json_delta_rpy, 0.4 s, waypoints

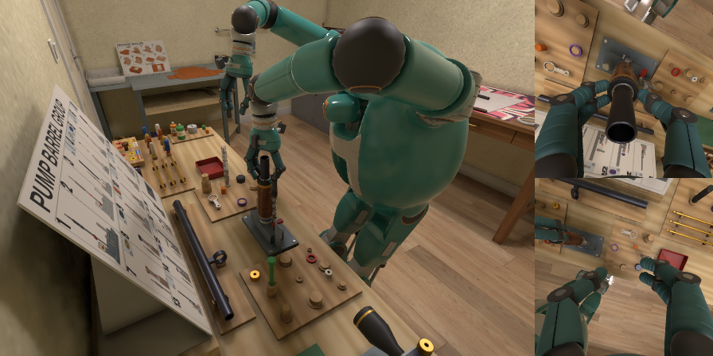R 445 -109 333, 21 15 -97, 57 -82 0, 45, tips 0 -32 146, 12 30 147, -12 30 147. L 401 94 203, 1 0 -100, -58 81 -1, 36, tips 0 27 145, 12 -27 146, -12 -26 146. Base. Camera 542 733 617, -19 -82 -54, -97 23 -1

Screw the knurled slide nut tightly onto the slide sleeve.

{"right": {"position": {"x": 0.0, "y": 0.1, "z": 0.0}, "grip": 0.36, "thumb": {"thumb_x": 0.0, "thumb_y": -0.8, "thumb_z": -0.1}, "index": {"index_x": 0.0, "index_y": -0.4, "index_z": -0.4}, "middle": {"middle_x": 0.0, "middle_y": 0.1, "middle_z": -0.2}}, "left": {"position": {"x": -1.2, "y": -0.3, "z": -0.1}, "rotation": {"roll": -0.3, "pitch": 0.4, "yaw": 38.5}, "grip": 0.32, "thumb": {"thumb_x": 0.0, "thumb_y": 1.0, "thumb_z": 0.0}, "index": {"index_x": 0.0, "index_y": -2.0, "index_z": 0.0}, "middle": {"middle_x": 0.0, "middle_y": -2.0, "middle_z": 0.1}}, "base": {"forward": -0.2, "left": 0.0, "turn_left": 0.0}}
